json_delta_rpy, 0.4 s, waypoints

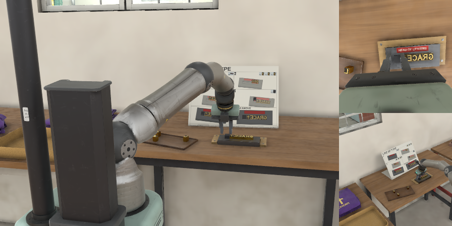R 796 -196 51, 35 0 -94, 1 -100 1, 26. Base. Camera -883 -385 608, 93 24 -27, 24 -97 -3

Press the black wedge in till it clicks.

{"arm": {"position": {"x": -0.5, "y": -1.5, "z": 0.3}, "rotation": {"roll": 0.2, "pitch": 0.2, "yaw": 0.0}, "grip": 0.00}, "base": {"forward": 0.1, "left": 0.0, "turn_left": 0.0}}
